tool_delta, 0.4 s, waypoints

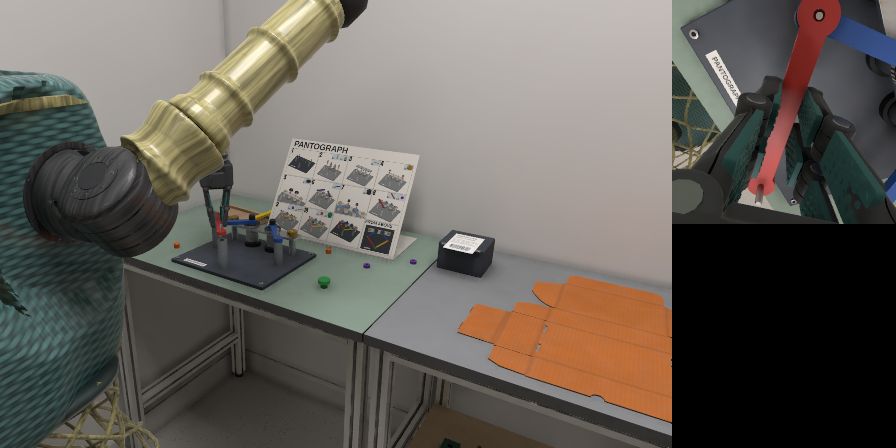R -294 444 1245, 0 100 -1, 94 1 33, 15. Base. Camera 563, 1 34 94, 100 -3 0

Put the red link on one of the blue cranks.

R500501508500500500485 B500500500
